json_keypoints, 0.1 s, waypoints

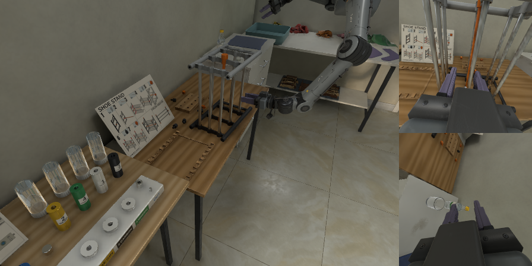R 520 -253 468, 67 55 -50, 37 34 87, 40. L 397 536 229, 98 -15 -11, -16 -99 -7, 42. Base. Camera 170 1643 862, 32 -72 -62, -91 -41 0
{"right": {"points": [439.7, -318.2, 528.0, 509.3, -262.7, 442.1, 531.4, -242.4, 494.0]}, "left": {"points": [279.5, 554.1, 242.5, 392.6, 506.0, 226.6, 402.2, 567.0, 231.2]}, "base": [0.0, 0.0, 0.000]}

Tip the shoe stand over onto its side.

{"right": {"points": [439.8, -318.1, 527.4, 509.4, -262.6, 441.6, 531.4, -242.3, 493.5]}, "left": {"points": [312.2, 528.4, 208.8, 426.0, 479.5, 204.4, 435.5, 540.7, 205.7]}, "base": [0.0, 0.3, 0.001]}
